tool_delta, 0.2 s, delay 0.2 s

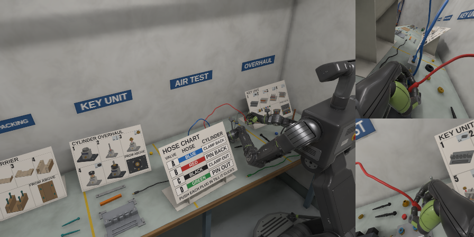R 432 921 1416, -87 49 2, -6 -14 99, 1, tips 17 35 106, 19 57 106, 6 45 62, -10 43 55, -22 42 51. L 169 979 1292, -73 47 50, 59 6 81, 1, tips 17 -35 106, 19 -57 107, 6 -45 63, -11 -43 56, -23 -42 51. Base. Camera 1055, -2 52 85, 100 5 0

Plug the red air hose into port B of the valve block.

R500500501500500500499t502508496i501492495m500500500r500500500l500500500 L492501495500500500499t501492497i502509494m500500500r500500500l501500499 B500500500
